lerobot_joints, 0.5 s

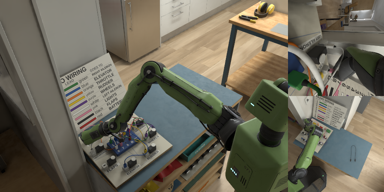R joints -48 117 97 -39 71, 530 -584 943, 20 -79 -58, 97 26 -1, 2, tips 14 33 124, 16 55 126, 7 45 63, -10 43 55. Torso joints 662. Base. Camera 604 331 1941, -30 -69 -66, -90 43 -4
{"j1.pos": -48.4, "j2.pos": 117.0, "j3.pos": 97.1, "j4.pos": -39.1, "j5.pos": 70.7, "grip.pos": 2, "thumb_x.pos": 14.2, "thumb_y.pos": 33.3, "thumb_z.pos": 124.1, "index_x.pos": 16.1, "index_y.pos": 54.9, "index_z.pos": 126.1, "middle_x.pos": 6.7, "middle_y.pos": 44.8, "middle_z.pos": 62.6, "ring_x.pos": -10.0, "ring_y.pos": 43.1, "ring_z.pos": 55.3, "t1.pos": 662.0, "forward.pos": 0.0, "left.pos": 0.0, "turn_left.pos": 0.0}

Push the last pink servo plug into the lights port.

{"j1.pos": -50.6, "j2.pos": 117.8, "j3.pos": 96.2, "j4.pos": -38.9, "j5.pos": 72.4, "grip.pos": 0, "thumb_x.pos": 18.4, "thumb_y.pos": 64.9, "thumb_z.pos": 110.5, "index_x.pos": 22.7, "index_y.pos": 22.4, "index_z.pos": 108.7, "middle_x.pos": 6.7, "middle_y.pos": 44.9, "middle_z.pos": 63.2, "ring_x.pos": -10.0, "ring_y.pos": 43.1, "ring_z.pos": 55.2, "t1.pos": 661.7, "forward.pos": 0.0, "left.pos": 0.0, "turn_left.pos": 0.0}
